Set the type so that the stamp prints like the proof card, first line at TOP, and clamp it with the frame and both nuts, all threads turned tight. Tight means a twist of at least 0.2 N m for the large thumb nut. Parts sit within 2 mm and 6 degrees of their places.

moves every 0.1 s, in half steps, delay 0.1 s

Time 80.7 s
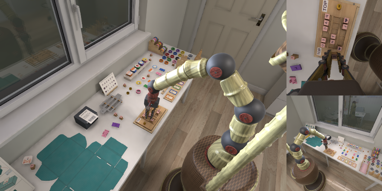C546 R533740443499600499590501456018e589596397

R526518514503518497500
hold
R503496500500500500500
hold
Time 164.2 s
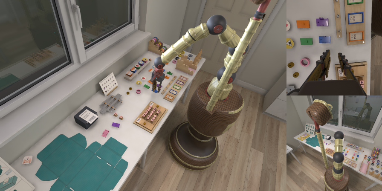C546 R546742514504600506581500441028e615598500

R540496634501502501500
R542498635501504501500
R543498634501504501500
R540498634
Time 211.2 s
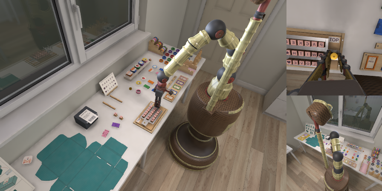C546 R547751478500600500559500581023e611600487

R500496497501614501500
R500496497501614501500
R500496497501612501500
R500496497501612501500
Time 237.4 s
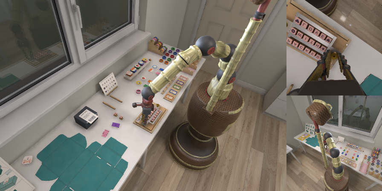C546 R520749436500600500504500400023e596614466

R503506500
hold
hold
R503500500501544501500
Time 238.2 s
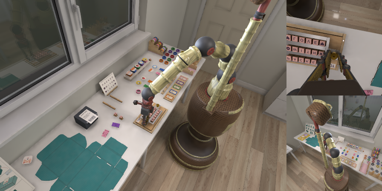C546 R520751436500600500457500410023e595615466

R504500499501614501500
R504500499501614501500
R504500499500614500500
R504500499500614500500
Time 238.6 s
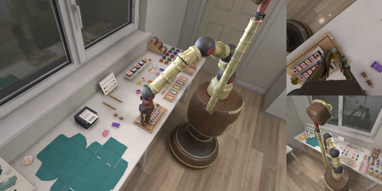C546 R520751436499600500405500468023e595615466

R504500499500614500500
R504500499500614500500
R504500499500614500500
R504500499500614500500
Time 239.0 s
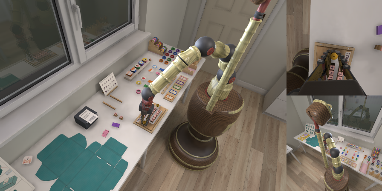C546 R520751436500600500411500546023e595615466

R504500499500614500500
R504500499501614501500
R504500496501614501500
R504500496501614501500
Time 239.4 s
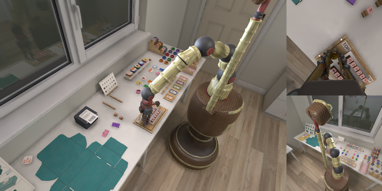C546 R520751436500600500481500598023e595615466

R503500497499614501500
R503500497499614501500
R503500497499614501500
R503500497501614501500
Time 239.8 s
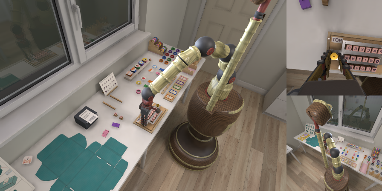C546 R520751436500600500557500582023e595615466

R503500497501614501500
R503500497500614503500
R503500497499614501500
R501500499499614501500
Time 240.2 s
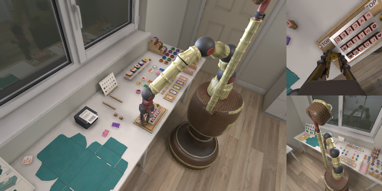C546 R520751436500600501596500526023e595615466

R501498499500614500500
R501498499501614501500
R501498499501606501500
R501498499500570503500
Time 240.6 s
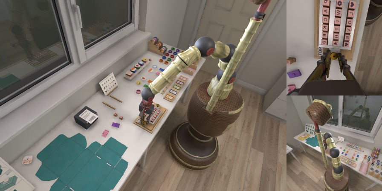C546 R520751436500600500581500441023e595615466

R501498499499530501500
hold
hold
R501498499500500500510
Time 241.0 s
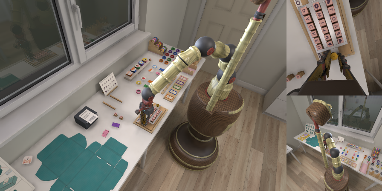C546 R520751436500600500567500425023e595615466

R501498499500500500506
hold
hold
hold
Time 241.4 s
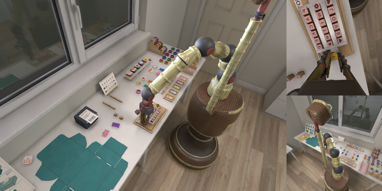C546 R520751436500600500567500425024e595615466

R503498500
R504496501500492500500
R504496501500456500500
R503494500499414501500
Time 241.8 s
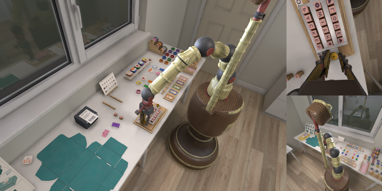C546 R520752436501600500570500429029e595615466

R501496499499392501500
R503496500500386500500
R503496500500386500500
R501496499500386500500
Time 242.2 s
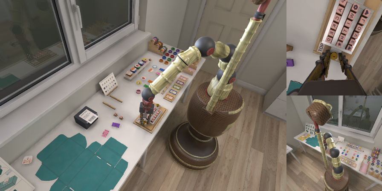C546 R520751436500600500600500506029e595615466

R503496500500388500500
R503496500499386499500
R501496501499386499500
R501496501500386500500
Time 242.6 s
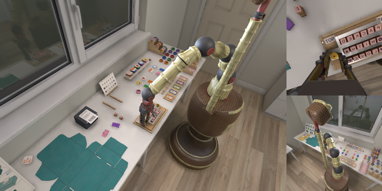C546 R520751436500600500572500570029e595614466

R503496500500386500500
R504496499500386500500
R503496500500388500500
R503496500499388499500
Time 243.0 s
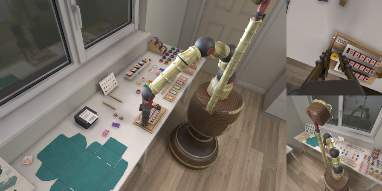C546 R520751436500600500499500600029e595614466

R501496501499386499500
R501496501500386500500
R503496500500386500500
R503496497500386500500
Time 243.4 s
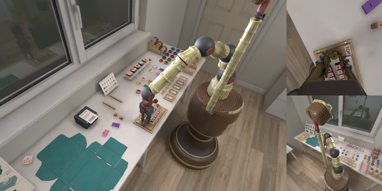C546 R520751436500600500421500561029e595614466

R501496499500386500500
R503496500500388500500
R503496500499388499500
R503496500499386499500
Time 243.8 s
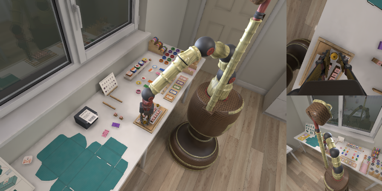C546 R520751436500600500401500486029e595614466

R503496500497386500500
R503496500499386501500
R503496500500386500500
R503496500500394500500
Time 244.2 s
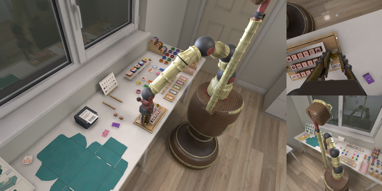C546 R520751436500600500442500418029e595614466

R503496500500432500500
R503496500500472500500
hold
hold
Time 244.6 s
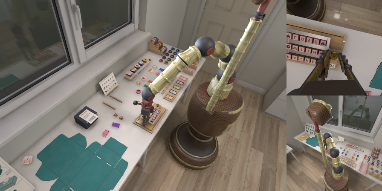C546 R520751436500600500470500405030e595614466

R503496500500502500488
hold
hold
hold
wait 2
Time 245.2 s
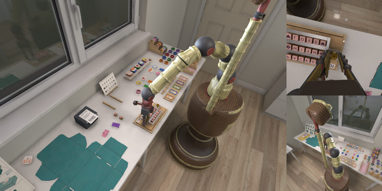C546 R520751436500600500469500405026e595614466

R501496499
hold
hold
R501496499499500501490
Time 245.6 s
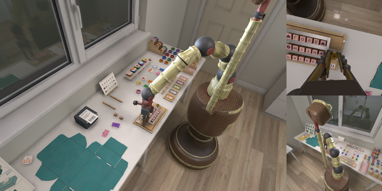C546 R520751436500600500469501405024e595614466

R503496500499506501500
R503496500500544500500
R504496499500586500500
R503496497501608501500
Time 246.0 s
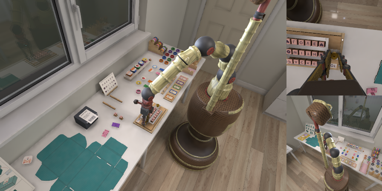C546 R520751436500600500443500418023e595614466

R503496497501614501500
R501496499500614500500
R501496499500614500500
R501496499500614500500
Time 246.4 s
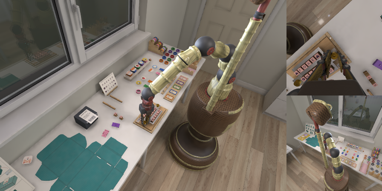C546 R520751436500600500401500484023e595614466

R503496497501614501500
R503496497501614501500
R501496499500614500500
R501496499499614501500
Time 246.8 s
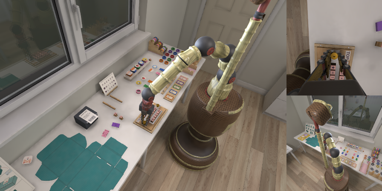C546 R520751436500600500421500561023e595614466

R501496499500614503500
R501496499501614501500
R501496499501614501500
R501496499501614501500
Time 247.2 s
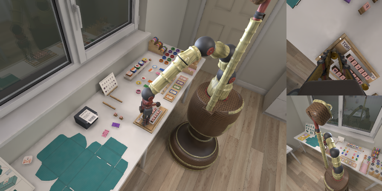C546 R520751436500600500489500599023e595614466

R501496499500612503500
R501496499501612501500
R501496499501614501500
R501496499501614501500
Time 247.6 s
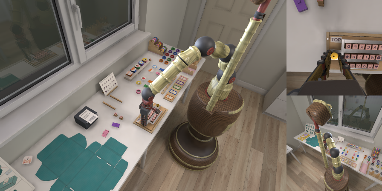C546 R520751436500600500556500583023e595614466

R501496499501614501500
R501496499501614501500
R501496499501614501500
R501496499501614501500
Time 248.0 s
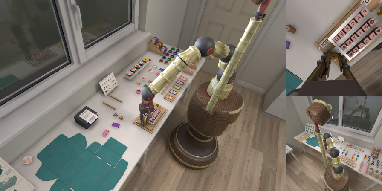C546 R520751436500600500600500507023e595614466

R503496500501614501500
R503496500500614503500
R503496500500606503500
R503496500500568500500
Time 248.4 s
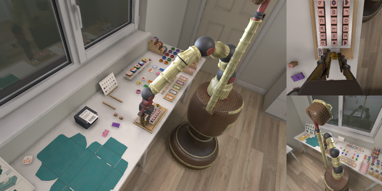C546 R520751436500600500575500434023e595614466

R503496500500528500500
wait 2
R503496500500500500510
R503496500500500500506
hold
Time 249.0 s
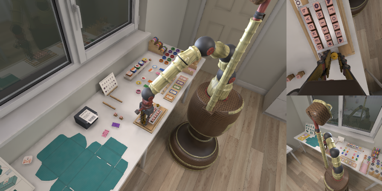C546 R520751436500600500566500425023e595614466

hold
hold
hold
R501496499500492500500
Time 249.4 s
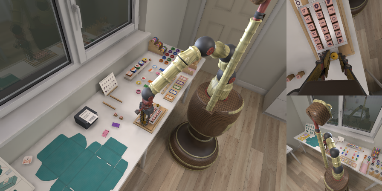C546 R520751436500600500566500425029e595614466

R501496499500454500500
R503496500500412500500
R503498500500390500500
R503496500499384501500
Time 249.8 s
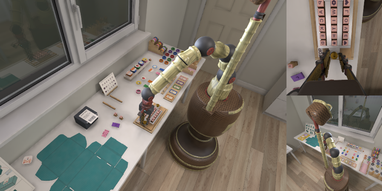C546 R520751436500600500591500458029e595614466

R503496500499384501500
R503496500500384500500
R503496500500384500500
R501496499499384499500
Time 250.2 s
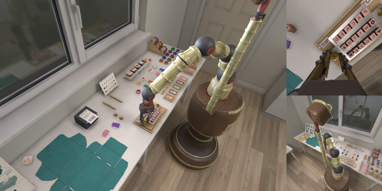C546 R520751436500600500593500538029e595614466

R501496501499384499500
R501498501500384500500
R503496500500384500500
R504496499500384500500
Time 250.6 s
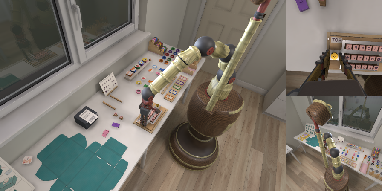C546 R520751436500600500535500594029e595614466

R503496500500384500500
R503496500500384500500
R503496500500384500500
R503496500500384500500
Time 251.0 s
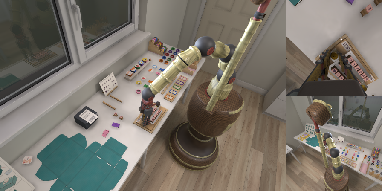C546 R520751436500600500446500584029e595614466

R503496500499386499500
R501496499499386499500
R500498500500384500500
R503498500499384501500
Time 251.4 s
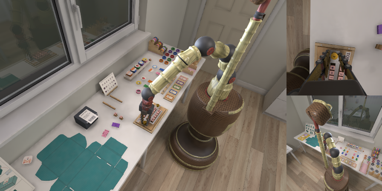C546 R520751436500600500402500518029e595614466

R503496500500384500500
R503494500500384500500
R501496499500384500500
R503496500499384499500
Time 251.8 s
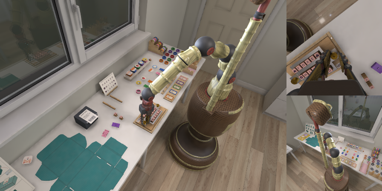C546 R520751436500600500420500440029e595614466

R503496500499384499500
R503496500499392501500
R503498500499430501500
R503496500500472500500
